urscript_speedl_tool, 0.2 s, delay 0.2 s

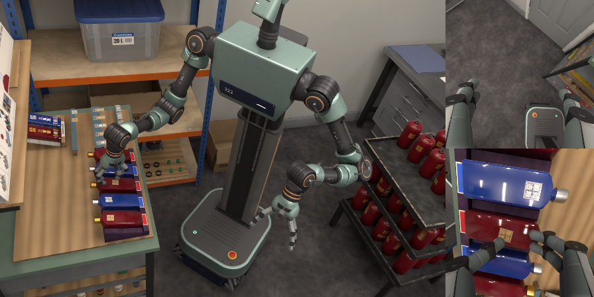R -280 1223 991, -18 98 -3, -86 -17 -48, 39, tips 0 -33 141, 12 23 141, -12 23 143. L 313 1120 730, -23 90 -37, -86 0 52, 126, tips 0 75 145, 12 -74 147, -12 -74 147. Base. Camera 1331, 9 71 70, 99 -13 0

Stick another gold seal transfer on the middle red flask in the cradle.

speedl(in_tool([-0.006, -0.040, 0.026, -0.13, 0.06, 0.56]), a=5) # right
rq_move(174) # right
set_thumb([0.000, 0.009, 0.013]) # right
set_index([0.000, -0.006, 0.000]) # right
set_middle([0.000, -0.013, 0.003]) # right
speedl(in_tool([0.000, 0.000, 0.000, 0.00, 0.00, 0.00]), a=5) # left
rq_move(0) # left
set_thumb([0.000, 0.000, 0.000]) # left
set_index([0.000, 0.000, 0.000]) # left
set_middle([0.000, 0.000, 0.000]) # left
set_base([0.000, 0.000, 0.00])
